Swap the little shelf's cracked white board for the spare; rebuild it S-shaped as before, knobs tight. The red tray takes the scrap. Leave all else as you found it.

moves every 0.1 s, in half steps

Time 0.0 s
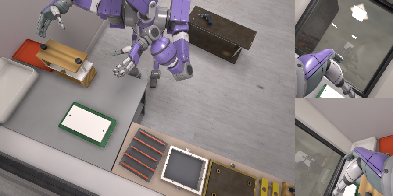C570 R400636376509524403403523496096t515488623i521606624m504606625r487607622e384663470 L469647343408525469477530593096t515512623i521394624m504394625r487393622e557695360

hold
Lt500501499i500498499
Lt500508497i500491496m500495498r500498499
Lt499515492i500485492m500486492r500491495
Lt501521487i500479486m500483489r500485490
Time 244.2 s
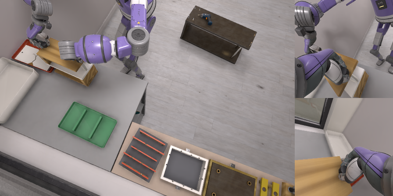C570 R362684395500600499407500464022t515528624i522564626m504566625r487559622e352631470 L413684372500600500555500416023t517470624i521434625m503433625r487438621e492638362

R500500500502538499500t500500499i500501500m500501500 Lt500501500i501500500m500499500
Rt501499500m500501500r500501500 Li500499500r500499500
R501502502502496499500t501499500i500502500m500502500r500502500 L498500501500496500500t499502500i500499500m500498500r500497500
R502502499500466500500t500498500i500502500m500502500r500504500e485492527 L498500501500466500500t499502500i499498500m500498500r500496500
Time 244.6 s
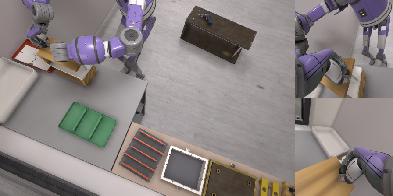C570 R362683394500600500401500490026t515526624i522566626m504568626r487559622e354631466 L413684372500600500531500405026t518472624i521432625m503432625r487437621e488638363

R503502501500424500500t500496500i500504500m500504500r500505500 L500500500500424500500t499503500i500496500m500496500r500495500
R501498504500394500500t500491501i500510500m500508500r500514500e457492588 L501500502500394500500t498509500i500492500m500494500r500488500e597488507
R502498506500384500500t500493501m500506500 L501500504500386500500i500492499
R501498504499392498500i499506500r500511500 L499498503501392502500i500496500m500496500
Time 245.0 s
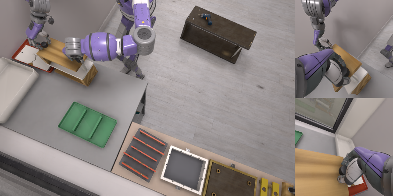C570 R362683395500600501427500432041t515519624i522574626m504575626r487571622e347630480 L413684372501600499582499442040t516480624i521424625m503426625r487426622e503636363

R501502502499400498500e480506568 L498500501501400502500
R501500502499404498500 L499500503501406502500
R499498503499406498500e491496542 L499500503503408501500i500501500
R497498503499408498500 L498498501501408502500
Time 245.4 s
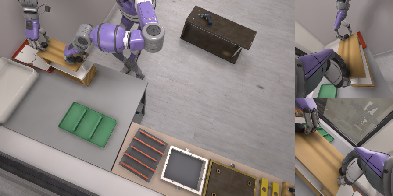C570 R363684396500600501486501401043t515518625i521576626m504576626r487576622e344631492 L413684372500600500600500506044t516482624i521424625m503424625r487423621e511634365

R496498500497408499500 L497500499500406500500
R497500499499408498500 L496500500500406500500
R497500499499406498500e509550462 L495500498500404500500
R498500501500396500500 L497500497500396500500
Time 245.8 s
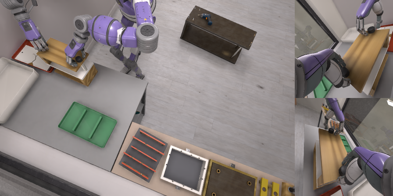C570 R362683396500600501541501409043t515518625i521576626m504576626r487576622e345637489 L412684373500600500581500559044t516482624i521424625m503424625r487423621e503633363

R499502503499402498500 L499500498500404500500
R500500500497438499500 L500500500500438500500
L500500500499476498500
R501498502501496502500
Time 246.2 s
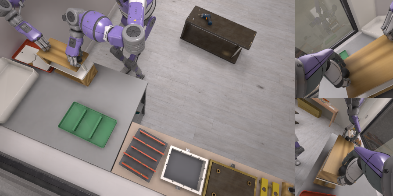C570 R362684396501600500582499443043t515518625i521576626m504576626r487576622e347641480 L412684372499600500539500592044t516482624i521424625m503424625r487423621e491634363

hold
hold
R499500498
Rt500503500i500498500m500498500r500499500 Li500501500m501501500r500501500
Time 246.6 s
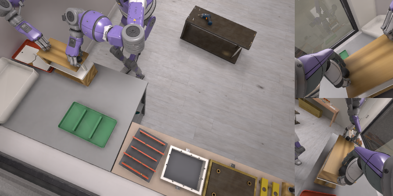C570 R362684396501600500582500443043t515518625i521576626m504576626r487576622e348641479 L412684372500600500539500592044t516482624i521424625m503424625r487423621e490633363

Rt500508500i500492500m500492500r500493500 Lt499494500i500506500m501506500r500507500
R500500500500502500500t500513500i500487500m500487500r500488500 L500500500500502500500t499489500i500512500m500511500r500512500
R500500500500504500500t500506499i500496499m500498499r500493500 L499500498500504500500i500512500m500511500r500512500
R498500501500506500500t500501499i500497499m500498499r500496500 L500500500500506500500t500496500i500501500m500500501r500505500e506492500
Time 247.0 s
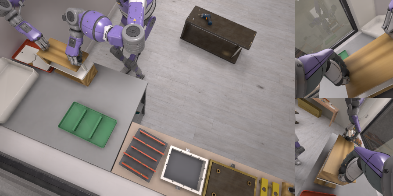C570 R362683396501600500582500442025t515526625i521566626m504567626r487567622e347641480 L412684372500600500540500592027t515475624i521434625m504433625r487434622e491633363

R500500500501534502500t500502499i500497499m500498499r500497500 L500500500500534500500t501497499i500501499m500499499r500502500e537494501
R501500497501576502500t501510498i500492499m500494499r500492500 L503500501500576500500t501489497i499504498m500500499
R502498499498598501500t501517496i499488498m500492499 L504500499500598500500t501483495i499509497m500505498
R502500499497598499500t502521494i499487496m500492497 L504500499501598502500
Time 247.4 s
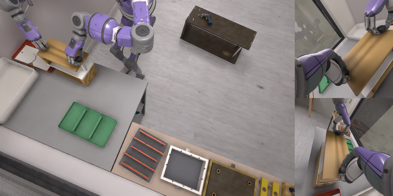C570 R362683396500600501557501418024t515527624i521565625m504567625r487562622e345638489 L412684373501600500569499573025t517473624i521434625m504432625r487436622e502633363

R501500497498594501500 L503500497501592502500t500484496i500511498m500506499r500502500
R501500497500594500500t502519494m501491497 L502500495501592502500e544496508
R501500497500592500500 L502500495501592502500t499484496r500502500
R499500498500594500500 L500500496501594502500t499483495i499512497m501506498r500502500
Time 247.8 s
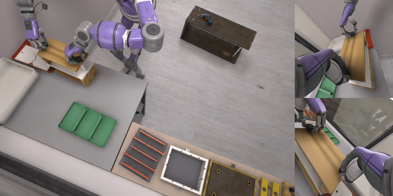C570 R362684395500600501488501401022t515529624i521565625m504567626r487559622e344635492 L413684373501600500600499508023t517472624i521434625m504433625r487437622e511633365

R499500496498594501500 L500500496500594500500
R499500496498594501500 L500500494500594500500e465528492
R499500496500602500500 L500500494500602500500
R499500496500612500500 L500502496501612502500
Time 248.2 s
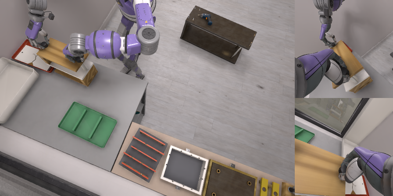C570 R362684395500600500428500431022t515529624i521565625m504567626r487559622e347634481 L413684372501600500583499444023t517472624i521434625m504433625r487439622e504638363

R497500497500614500500e541500407 L499500496501616502500
R497500499500602500500t501512497i499492498m500495498e544488414 L499500496501604502500t499489497i500508498m500504499
R499500498501562502500t500503500i500498500m500499500 L497500497500562500500t500497500i500502500m500501500
Rt500499500i500501500m500501500r500501500e512484480 Lt500501500i500499500m500499500r500499500
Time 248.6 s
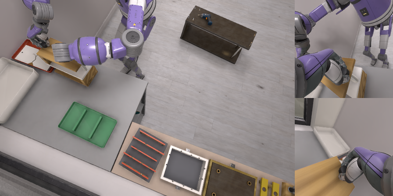C570 R362684394500600500401500489023t515528624i521565625m504567626r487559622e354633466 L413684372500600501532501405024t517472624i522434626m504433625r487439622e488640363

R500500500500500500500t501499500i500501500m500501500r500502500e503480497 Lt500501500i499498500m500498500r500498500
R500500500499482498500t501499500i500502500m500502500r500503500e492482514 L500500500500484500500t499502500i500498500m500498500r500497500
R500500500501444497500t500498500i500503500m500503500r500503500 L498500501500444500500t499502500i500498500m500497500r500497500e551492499
R501504504502408499500t500493500i500507500m500506500r500509500 L501502502499408498500t499507500i500492500m500494500r500491500
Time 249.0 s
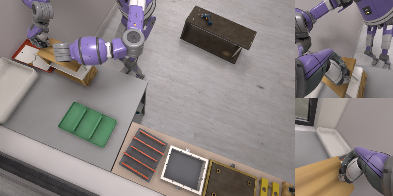C570 R362684394501600500403501475028t515526624i521568626m504569626r487562622e352630469 L413684372500600500545500411029t517475624i521431626m504431625r487436622e492640363

R502498506500388500500t500490500i500508500m500507500r500515500 L501498502500388500500t499507500m500493500r500487500
R502500506500388500500t500490500r500512500 L499500503500388500500t499506500m500495500
R501498502499392498500t500496500m500503499r500508500 L498500501501392502500t499503500e565478511
R501500502499398498500 L499498503501400502500
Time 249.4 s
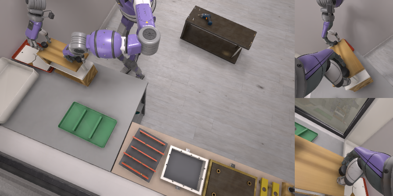C570 R362684395500600501448501415045t515516624i521575626m504576626r487575622e345631486 L413684372501600500594499467043t516481624i521424626m504424625r487424622e508637364

R499498503497402499500t500502500m500500499 L499498503501406502500t499501500
R499500503497406499500 L499500503501408502500
R496498501499406498500 L496500500500406500500
R498500501499406498500 L497500499500406500500
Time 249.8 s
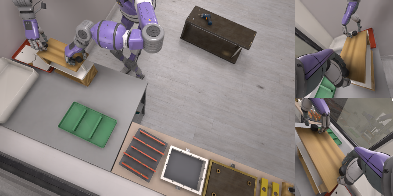C570 R362684396500600501511501401043t515518624i521576626m504576625r487576622e344634492 L413684372501600500595499531044t515482624i521424626m504424625r487423622e510635364

R498500501499406498500 L497500497500404500500
R498502501500400500500 L497500499500398500500
R498500501500394500500t500502500i500498500m500499500r501498500 L497500499500394500500t500499500i500503500m500502500r500502500
R500500500497422499500t500507500i500492500m500493500r501492500 L497500499498422501500t500493500i500508500m500507500r500507500
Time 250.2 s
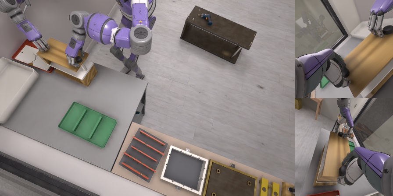C570 R362684396500600501572501430043t515518624i521575626m504576625r487576622e346640483 L412684372500600501553499585043t515482624i521424626m504424625r487423622e496636363

R500498500497464499500t500512500i500487500m500489500r500488500 Lt500488500i500513500m500512500r500512500
R500500500501494502500t500512500m500489500r500489500 Lt500489500i500507500m500511500r500512500
R500498500501506502500t500504500m500495500r500494500 L501500502501506497500t500497500i500507500m500505500r500505500
R500500500501540502500m501500500r500496500 L500500500501538497500i500504499m500500499r500506500e537494501
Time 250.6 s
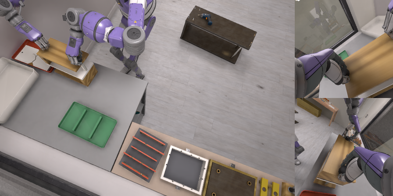C570 R362683396500600500581500441025t515526625i521565626m504566625r488564622e347641480 L412684372500600500541500591026t516474625i521433626m504434626r487436622e491636362

R500502500500580500500t501510497i499494498m500499499r500496500 L500502500502580499500t500491497i500508497m500503498
R502500499500600500500t501517495i499489497m500496499e481472566 L503500501501600502500t501482495i499510496m500504498
R502500499498600501500t502520494i499487496m500494498 L504500500501600502500t501480494i499511496m500505498e580500512
R501500497498592501500i499487496 L504500499501592502500i499512497m500506499r500501500
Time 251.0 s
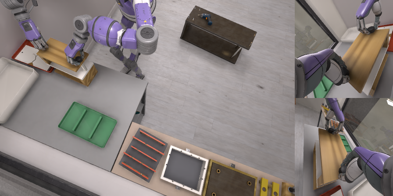C570 R362684396500600501533501406023t515528624i521565626m504567625r488560622e344636491 L412684373501600500585499552024t516473624i521435625m504434625r487440622e506636364

R499500498497592499500t502519494i499486495m500493497r500498500e498484512 L501500497501592502500i500513496m500506498
R501500497499594498500 L501498497501592502500
R499500498500594500500i499486496m500493498r500499500 L501500497500594500500t500483495
R499500496500596500500 L501500497500596500500
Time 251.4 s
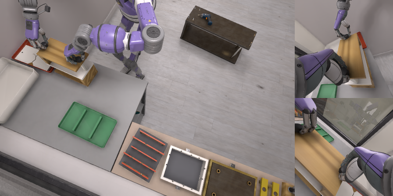C570 R362684395500600500470500405022t515529624i522565626m504567625r488559622e344633490 L413684372501600500600499490023t516473624i522435625m504435625r487440622e510636365

R499500496500600500500 L500500496501600502500
R499500496500608500500e527492421 L500500496501606502500e440512489
R497500497500614500500 L500500496501614502500
R497500497501616502500e543496406 L500498496500618500500
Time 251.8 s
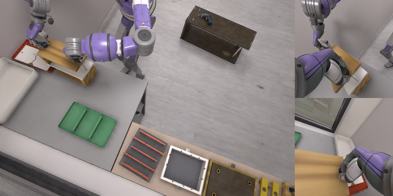C570 R362684395501600500413500450022t515528624i522564626m504566625r488559622e349632475 L413684372500600499567500426023t516472624i522435625m504434625r487440622e499639363

R497500499501592502500t501511497i499492498m500496499e539492424 L499498496502594499500t500490497i499507498m500503499
R500500500501550502500t500502500i500499500m500501500 L497498499502552499500t500499500i500501500m500501500
Rt501500500i500502500r500501500 Lt500501500i500499500m500499500r500499500
Rt501499500i500502500m500502500r500502500 L500498500500500500500t500501500i500499500m500498500r500498500
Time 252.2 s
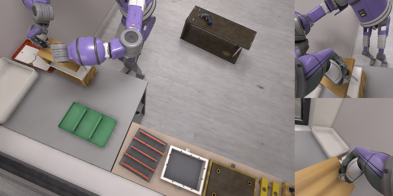C570 R362684394500600500400500490025t514527625i522565626m504568626r488559622e354632465 L413684372500600500530501405026t517474624i522434626m504434625r487440622e487640363

R500500500502476499500t501499500i500502500m500502500r500503500 L500500500500476500500t499501500i500498500m500497500r500497500
R501500502502434499500t500498500i500503500m500503500r500504500 L500500500499436498500t499502500i500497500m500497500r500496500e560492500
R501500504499400498500t500493500i500509500m500507500r500512500 L499500503499402498500t499508500i500491500m500492500r500488500
R502500506499386498500t500490499i500510499m500507499r500512500e458498596 L500498504500386500500t499507500i499491500r500488500
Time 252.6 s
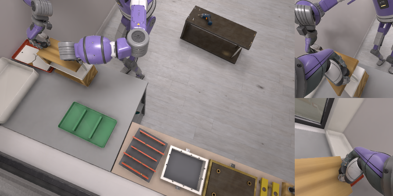C570 R362684394500600500412500453032t515524625i522570626m503571626r488564622e349631474 L413684371501600500564499423033t516477624i522430626m504430625r487435622e497639363

R501500504499388498500i499507499r500512500 L500500504501388502500r500489500
R501500502500392500500t500496500m500502500 L500500500501394502500i499498500
R501498502497402499500t500500501e485504560 L498498501501404502500e538478509
R499500503499406498500e491496542 L499500503500406500500
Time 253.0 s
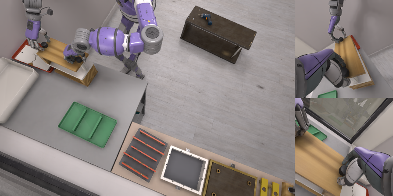C570 R362684395500600501467501406045t515516624i521576625m503576625r487576622e344632490 L413684372501600500599499487044t515482624i521423626m504424625r487424622e510636365

R499498503499408498500 L497498503500408500500
R498500501499408498500t500501500 L498502501500406500500
R497498499499408498500 L497498497501408502500
R497500499499406498500i500499500e507544469 L497500497501406502500
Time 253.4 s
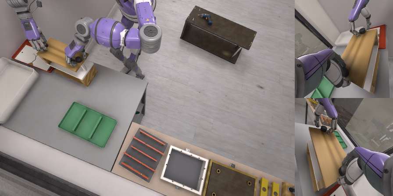C570 R362684396500600501531501405044t515518625i521576625m503576625r488576622e344634491 L412684372500600500587499549044t515482624i521424626m504424625r487424622e507635364

R498500501499400498500 L497500497500400500500
R499502503499400498500 L497500499499398498500
R500500500497430499500 L497500499497430499500
R500500500498470501500
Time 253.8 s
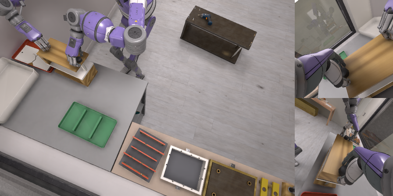C570 R362684396501600500581499441043t515518625i521576625m503576625r488576622e347641480 L412684372499600500541500591044t515482624i521424626m504424625r487424622e491635362

hold
hold
R500500500501502502500t500503500i500498500m501497500r500497500 Lt500497500i500504500m500503500r500503500
R500500500501504502500t500509500i500492500m501491500r500491500 L500500500502502499500t500491500i500509500m500508500r500509500
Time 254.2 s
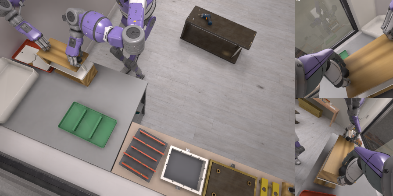C570 R362684396500600500582500443043t515518625i521575625m504576625r488576622e347641479 L412684372500600500539500592043t515482624i521424626m504425625r487424622e490635362

R500500500t500512500i500488500m500488500r500487500 Lt500488500i500513500m500512500r500512500
R500500500500510500500t500505500i500494500m500495500r500495500 L501500502500510500500t500495500i500505500m500505500r500506500
R500500500500548500500t500506498i500497499m500498499r500495500 L501500502500548500500t500495499i500504499r500506500
R500502500500586500500t501513496i500495498m500497498 L501502502500586500500t501490497i500506498m501501499
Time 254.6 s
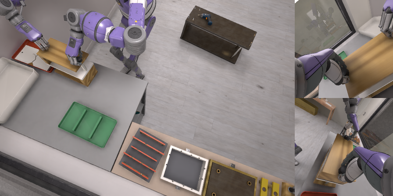C570 R362684396500600500574501432026t515526625i521567625m504568626r487566622e346641483 L412684372500600500551500586027t515474624i521433626m503432625r487434622e494635362

R502500499500602500500t502520494i500490497m500494498 L504500500500602500500t501483495i500510497m501504498
R504498499498600501500 L504498499501600502500t501483495i500510497m501505498e578496512
R501498497498598501500i499489497m500493498r500499500 L501498497501598502500m500506498
R501500497497596499500r500498500 L501498497501596502500t501484496i499512497m500507498r500501500
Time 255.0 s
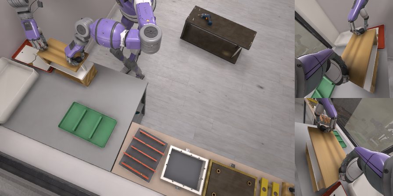C570 R362684396499600500513501401023t515529624i521567625m504568625r487564622e344636493 L412684373501600500594499533024t516471623i522434625m504432625r487437622e509635364

R500500496499596498500m501492497 L501498497501596502500t501483495i499511497
R500500496500596500500 L501498497501596502500
R499500496500598500500 L499498498501596502500
R499500496498602501500 L499498496502602499500
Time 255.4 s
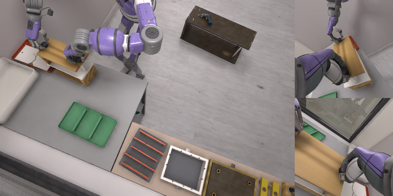C570 R362684395500600500448500414023t515529624i521566625m504567625r487562622e345635487 L413684372500600500594499467023t516471624i521434625m504433625r487438622e508637364

R499500496500610500500e529496416 L499500496502610499500e425512489
R496500495500614500500 L499498498501614502500
R497500497501614502500t501515496i500491498m500494498e546494404 L497498499501614502500t500485496i499510497m500505498
R497500499501582502500t501506498i500496499m500498499e535488435 L498498501502582499500t500494498i500504499m500502499
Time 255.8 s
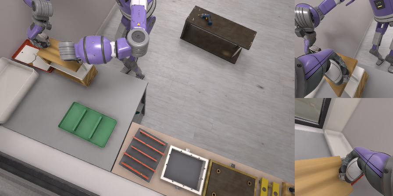C570 R362684395500600499403500475023t515529624i521566625m504567625r487562622e352635469 L413684372500600500544500410023t516471624i521434625m504433625r487438622e492640363

Rt501500500i500501500m500501500 L496498501t500501500i500499500m500499500
Rt501499500i500502500m500501500r500501500e504482494 L496498501500506500500r500499500
R500498500502496499500t501499500i500503500m500502500r500503500 L498498501500494500500t499501500i500498500m500498500r500497500
R500500500502462499500t501499500i500503500m500503500r500504500e484484530 L500500500500462500500t499501500i500497500m500497500r500496500
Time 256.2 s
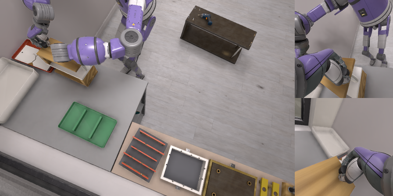C570 R362684394500600500401499489027t515526624i521568625m504569625r487563622e354631466 L413684372500600500532500405028t517474624i521433625m504432625r487437622e488640363

R501502502502420499500t501496500i500505500m500505500r500506500 L501500502500420500500t499503500i500495500m500495500r500494500
R502500506502392499500t500492500i500507500m500506500r500512500 L501500502500392500500t498508500i500492500m500493500r500488500e597486505
R502500506502386499500t499491500m500505500r500511500 L500498504500386500500t499507500
R501500504499390498500t499494500 L499498503500392500500
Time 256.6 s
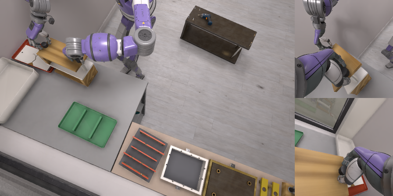C570 R362684395499600501427500431040t515520624i521575625m504575625r487574622e347631480 L413684372501600500583499444041t516480624i522425625m504425625r487426622e504638363

R499500503499396498500t500498500 L499500503501398502500
R499500503499402498500 L498500501501404502500
R499500503499406498500 L498498501501406502500
R499500503499408498500 L498500501500408500500
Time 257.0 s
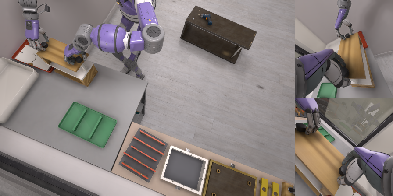C570 R362684395500600501489501401043t515518624i521576625m504576625r487577622e344633492 L413684372501600500600499509043t515482624i522424625m504424625r487424622e511636365

R496500501499408498500 L496500501500408500500
R498498501499406498500 L496500500500406500500
R498500501499402498500 L497500497500402500500
R498500501500394500500 L497500497500394500500e406496490
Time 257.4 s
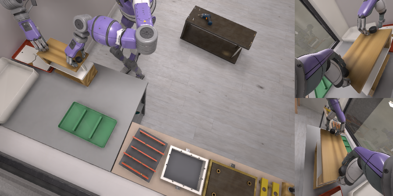C570 R362684396500600501552501415043t515518624i521576625m504576625r487577622e345638488 L412684372500600501573499568043t515482624i522424625m504424625r487424622e502636363

R498500501500410500500t500505500i500496500m500495500r500494500 L497500499500410500500t500495500i499505500m500504500r500506500
R500500500500450500500t500511500i500490500m500489500r500489500 L499498498497450499500t500490500i499511500m500510500r500511500
Rt500512500i500489500m500488500r500487500 Lt500488500i500512500m500511500r500512500
R501500502500500500500t500504500i500495500m500496500r500495499 L503500501499500498500t500499500i500501500m501500500r500504500
